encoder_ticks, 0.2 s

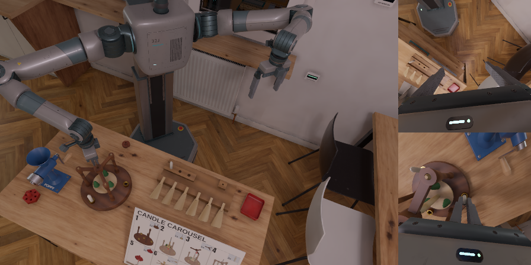R joints 83 85 -108 127 -106 71 133, 383 -465 102, 0 0 -100, -100 -3 0, 13. L joints 116 58 -96 117 109 -98 59, 500 317 405, 0 0 -100, 0 100 0, 128. Torso joints 785. Base. Camera 1081 -379 1185, -50 33 -80, 44 89 10
2991,3015,819,3493,839,2852,3564,13,3365,2711,956,3376,3292,932,2720,128,785,0,0,2048

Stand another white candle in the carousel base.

2982,3011,815,3488,831,2841,3566,9,3365,2711,956,3376,3292,932,2720,128,785,0,0,2048
